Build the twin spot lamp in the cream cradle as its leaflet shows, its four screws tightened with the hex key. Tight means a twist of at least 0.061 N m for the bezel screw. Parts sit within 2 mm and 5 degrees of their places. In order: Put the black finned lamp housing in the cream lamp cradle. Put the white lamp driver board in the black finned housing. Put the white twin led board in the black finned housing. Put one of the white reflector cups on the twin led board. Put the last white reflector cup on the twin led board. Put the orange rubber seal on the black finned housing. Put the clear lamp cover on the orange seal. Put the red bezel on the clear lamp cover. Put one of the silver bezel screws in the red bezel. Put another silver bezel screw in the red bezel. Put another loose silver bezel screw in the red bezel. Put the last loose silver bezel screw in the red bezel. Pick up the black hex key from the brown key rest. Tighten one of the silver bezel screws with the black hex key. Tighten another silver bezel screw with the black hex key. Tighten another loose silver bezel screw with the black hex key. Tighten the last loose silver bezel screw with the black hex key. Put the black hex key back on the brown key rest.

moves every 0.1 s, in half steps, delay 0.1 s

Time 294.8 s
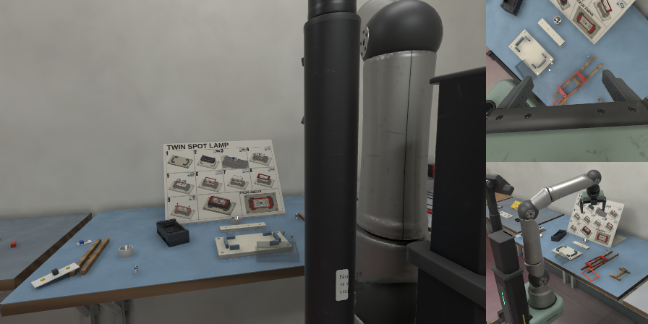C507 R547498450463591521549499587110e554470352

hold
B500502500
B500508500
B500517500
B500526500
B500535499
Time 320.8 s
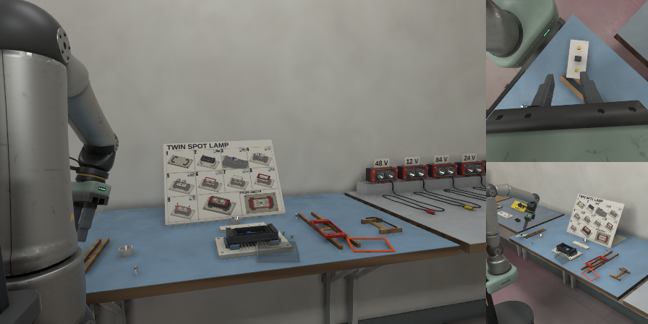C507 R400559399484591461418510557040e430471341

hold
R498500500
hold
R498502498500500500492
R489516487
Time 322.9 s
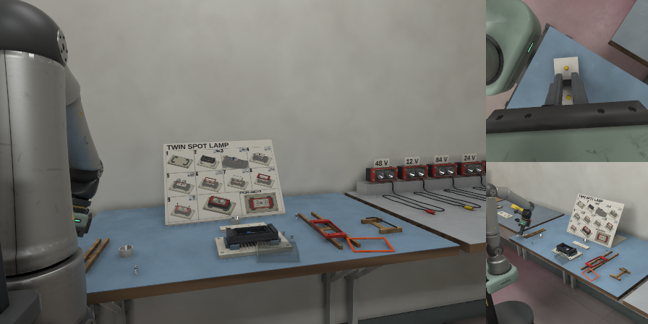C507 R392573393479591466427509568013e429471342

R500452500
R500450500
R502456500
R502468500
hold
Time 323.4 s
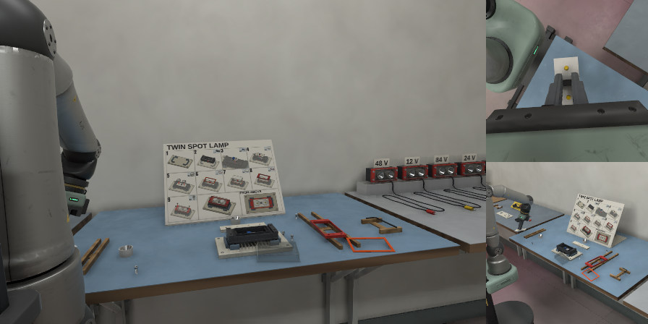C507 R392561393479591466427509568013e430470335

hold
R500500500
hold
R512494503500492500500
R535488509498474502500
R563486515498458504500
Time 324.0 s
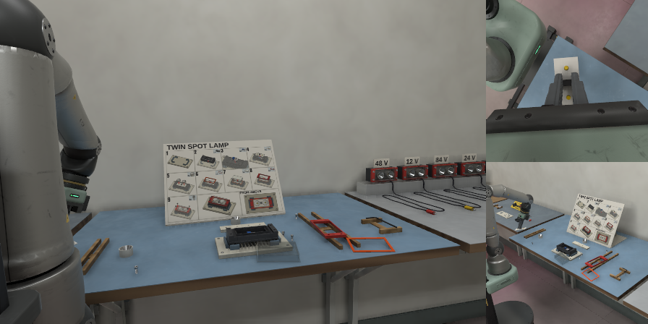C507 R393560393480591465426509566013e430470335

R586492521498446502500
R598496524498440502500
R603498528498436502500
R605500528498436502500
R605500530496434500500
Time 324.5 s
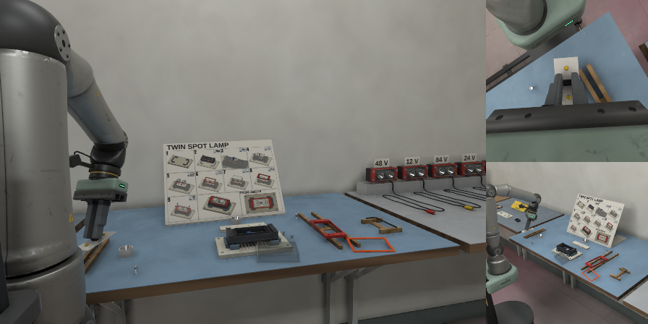C507 R416557399496590457403506522013e431471341

R605500530496434500500
R603500530498434500500
R605502530498436500500
R605500532496436498500
R603500534496436498500
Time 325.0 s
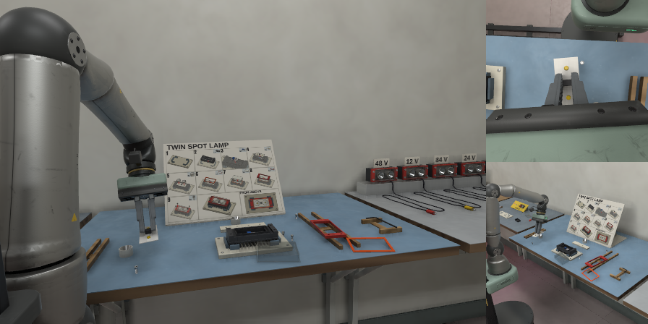C507 R444557407521589460408504461013e433471347

R601500534498434498500
R603500534498434498500
R603500534498434498500
R601500536498436498500
R601500536498436496500
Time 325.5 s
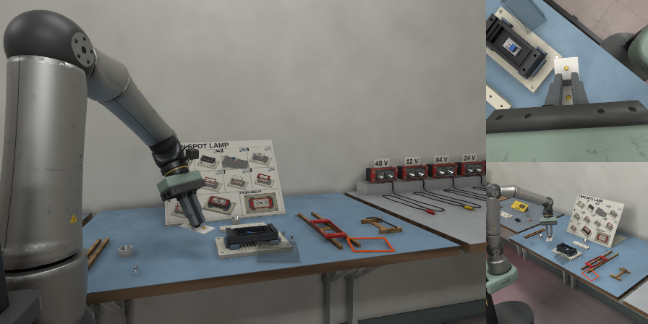C507 R472557417541588476447502415013e435471348

R601502536498434496500
R597504536498434496500
R585510533500440496500
R564520527502450498500
R541518517502468498500
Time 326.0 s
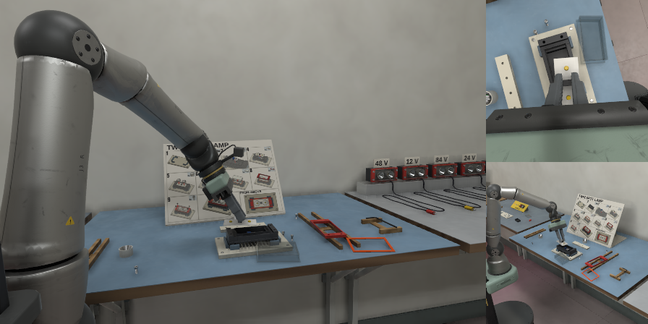C507 R499559426550586501504499400013e439472348

R517508509502486498500
hold
hold
hold
R500512500e510502501
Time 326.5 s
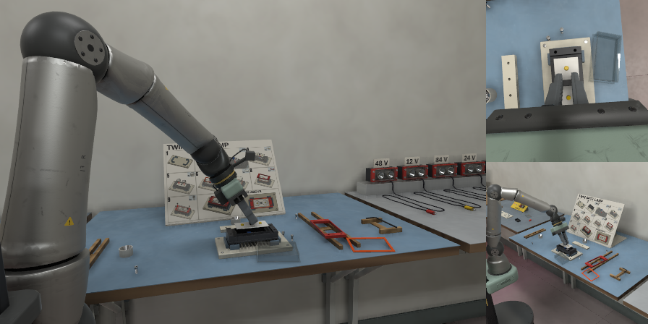C507 R504561428551586509518500402013e440472349

R500522500500500502500e513502507
R502520500
R498512502
R500510500
R500510500
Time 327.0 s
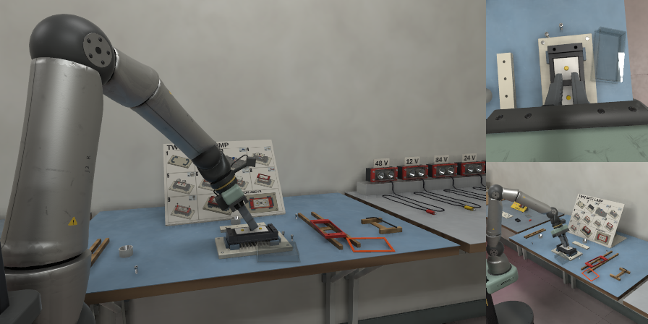C507 R504565428550586509518500402013e441472350

hold
hold
R500504500500500500515
R500504500500500500505
R500498500
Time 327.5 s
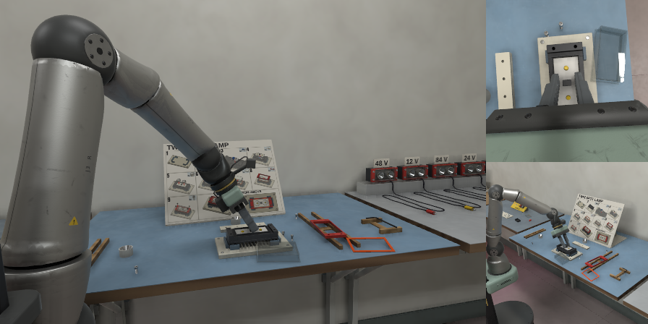C507 R504566429550586510518500402023e442472351

R498478500
R494456498500500500522
R480448496
R469452494
R478472496
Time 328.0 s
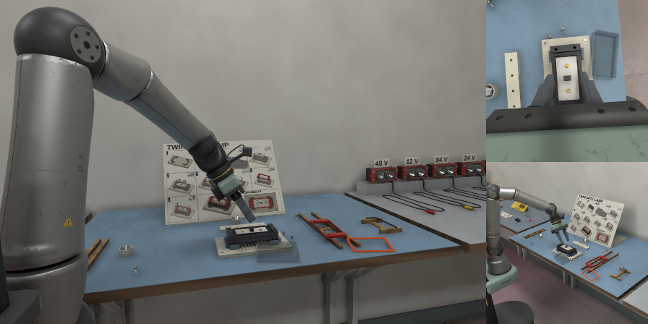C507 R501557428550586510519500402040e439471346

hold
hold
R500500500
R496500500500500500511
R474500498500494500500
R445500494500490500500
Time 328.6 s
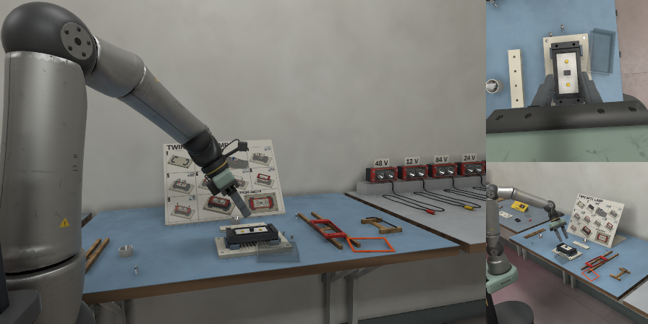C507 R499555428550586509518500402045e438471344

R419498492500486500500
R405500492500482500500
R399500490500482498500
R397500490500482500500
R397500492500482500500
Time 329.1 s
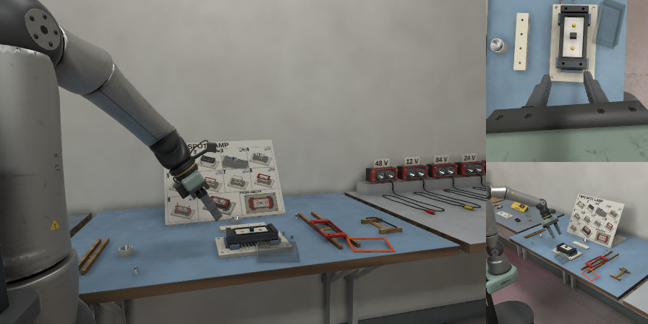C507 R477554425549585517532500405051e432470333

R397500492500482500500
R397500492500480500500
R397500490500480500500
R399500490500482500500
R399502490500482500500
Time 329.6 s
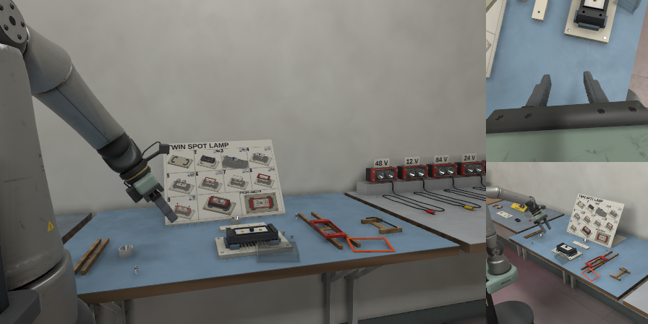C507 R448554423546585526549500413051e429470324

R399510492500482500500
R403520492500482500500
R429534494500484500500
R460542497500488502500
R482530499498492502500
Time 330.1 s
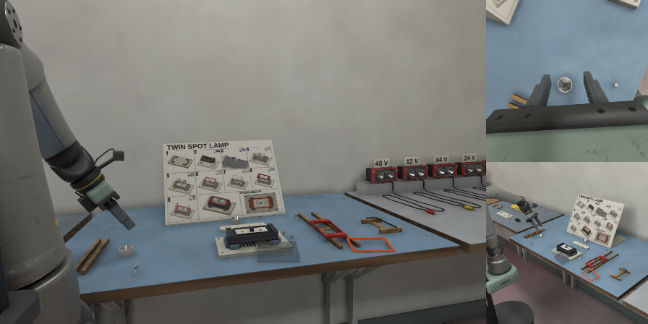C507 R423559420542584534563500422051e428470324

R496510500
hold
hold
hold
hold
R502520504
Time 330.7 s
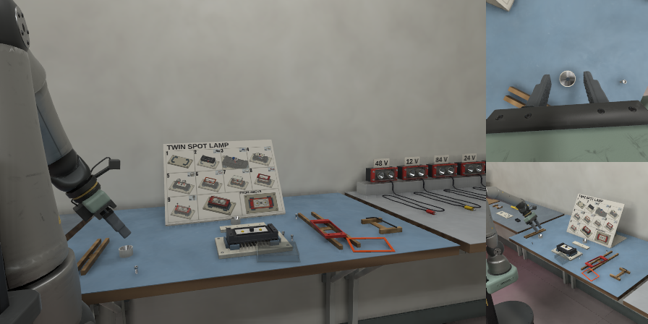C507 R421562420540585534565500424051e428470326

R507542507
R506548506
R502540504
R500532502
R500524500
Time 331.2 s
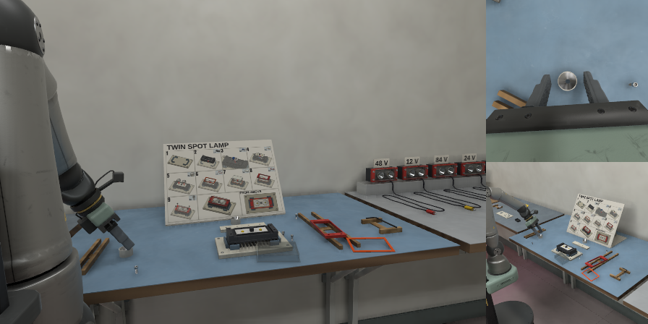C507 R422572421540585534565500424051e428470333

R500512498
R500504500
hold
hold
R500500500500500500475
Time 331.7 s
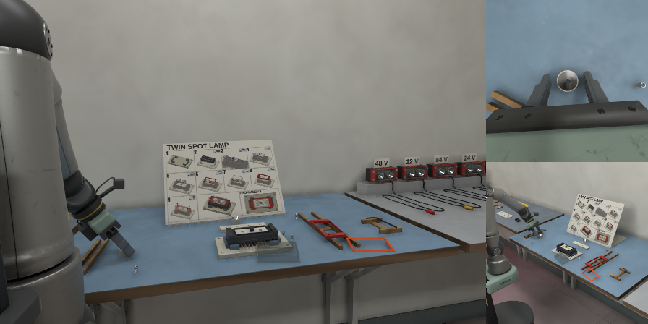C507 R422575421540585534565500424051e428470336

hold
hold
hold
R500498500
R500488500500500500492
R500476500
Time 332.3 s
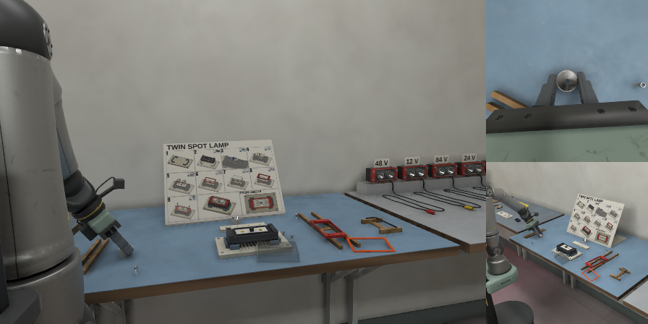C507 R422575421540585534565500424032e428470336

R500460500
R500448500
R500450500
R500460500
R500478500
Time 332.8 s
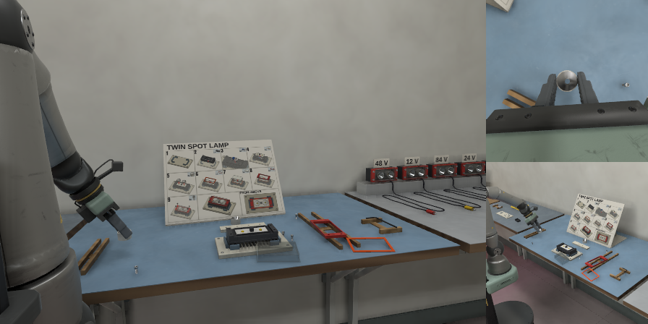C507 R422563421540585534565500424032e428470328

hold
hold
hold
R518486501500506500500
R540472503500512500500
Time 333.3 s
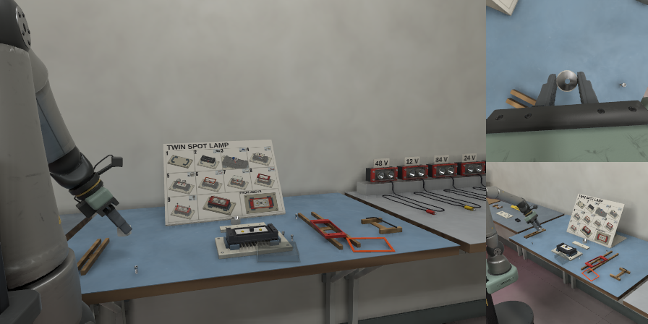C507 R422561421540585534565500424032e429470326

R567474505500514500500e495502482
R589486507500516500500
R599494508500520500500
R599498508500520498500
R599500506502518498500
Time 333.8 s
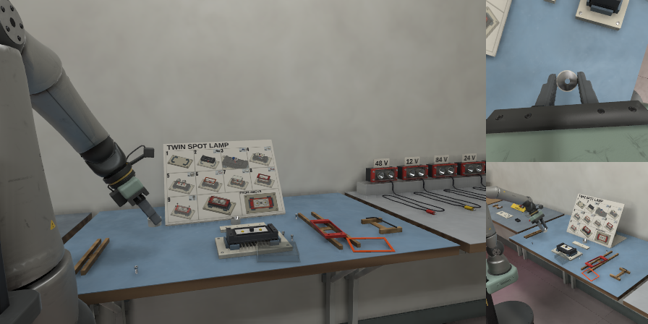C507 R444556423545585527552500415032e428470324

R599500506502518500500
R599500506500520500500
R599500508500520498500
R599498508500518498500
R599500506500518500500
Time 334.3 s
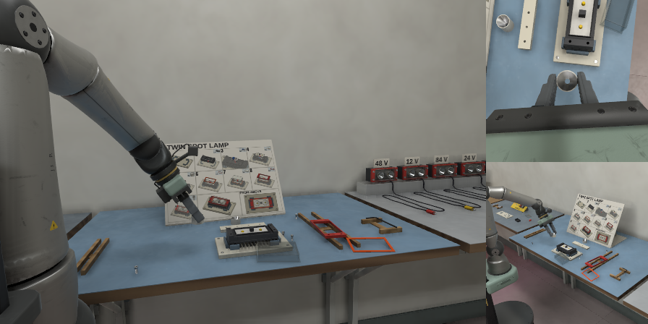C507 R471556425549585519536500407032e431470331

R599502506500520500500
R595506506500518498500
R577516506502516498500
R552522504502512500500
R526514502500506500500
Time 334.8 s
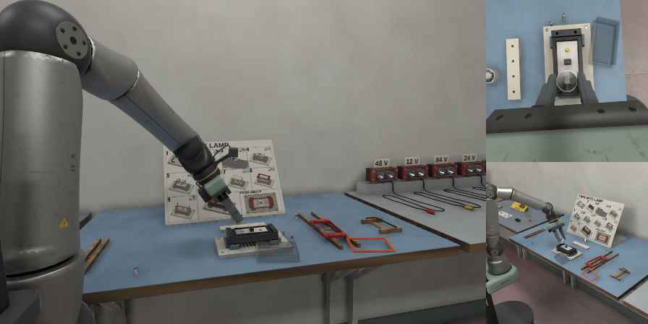C507 R495559427552585511520500402032e437471343

R508504501
hold
hold
R498510500
R498520500
R498518500
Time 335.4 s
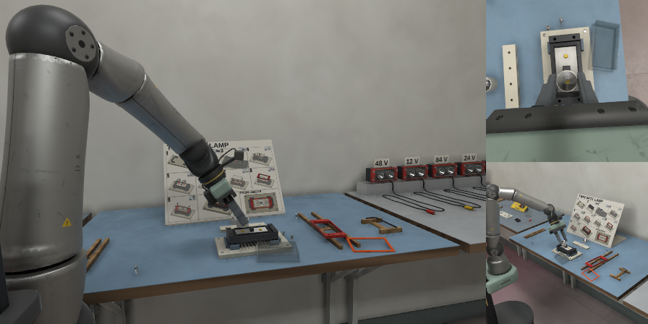C507 R497561427552585510518500402032e438471346

R500512500
R500510500
R500508500
R500504500
hold
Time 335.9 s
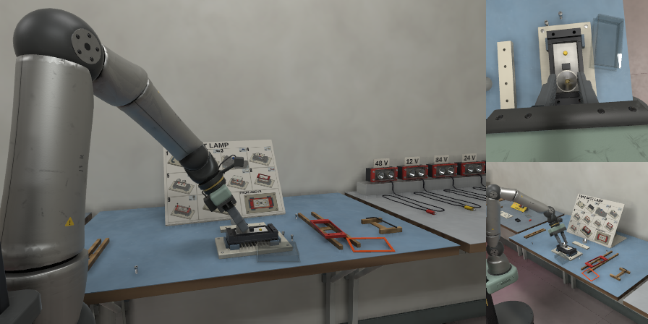C507 R497564427552585510518500402032e439472347

hold
R500500500500500500515
R500500500500500500513
hold
hold
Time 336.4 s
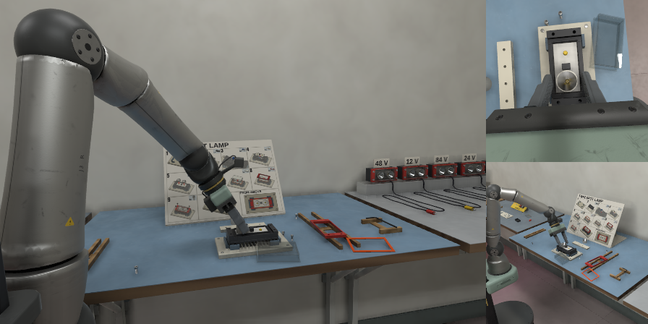C507 R497565427552585510518500402045e439472347

R500498500
R498480500
R498460500
R494448498
R490450499
R492468499
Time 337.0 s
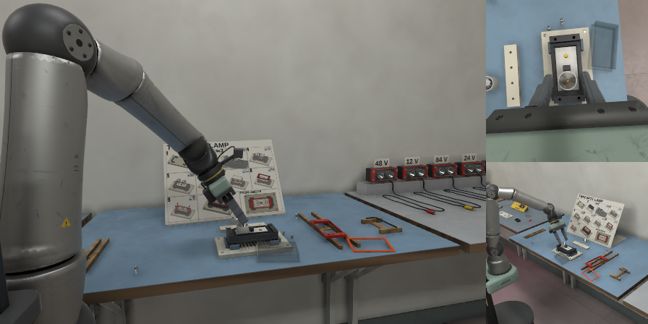C507 R497557427552585510518500402045e437471344

R498490500
hold
hold
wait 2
R496500528500492498506
R493500559500482496500
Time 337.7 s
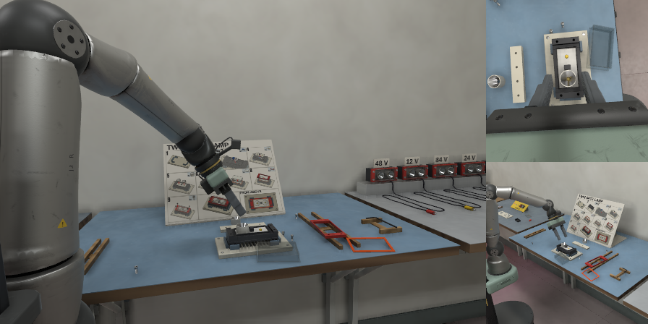C507 R496553427552585510518500402045e437471342

R491500585502474496500
R488498599502470496500
R487500607502468496500
R485502608504468494500
R486512605506468494500
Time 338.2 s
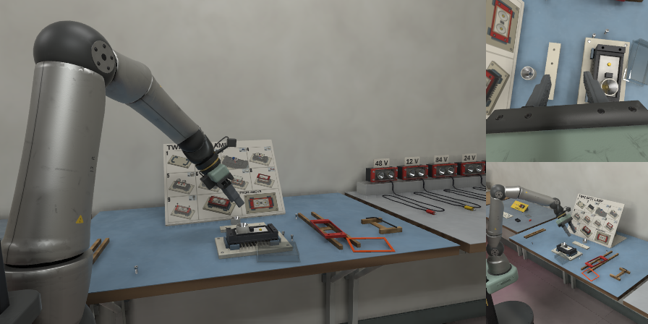C507 R493553450551583522541499409051e441473355

R488524597504468496500e526522554
R489540569504472496500
R495548537504478498500
R497530514
R500510504502496500500
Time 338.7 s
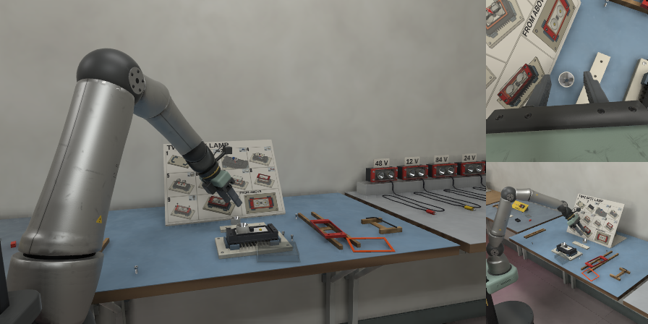C507 R489561472546580538564500423051e446478368

hold
hold
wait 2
R502500498
hold
R502500500
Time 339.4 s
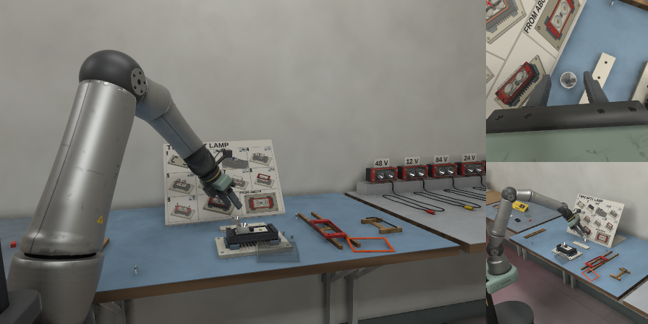C507 R490562472545580539565500424051e446478368

hold
hold
hold
R504520504
R507540507
R507548507
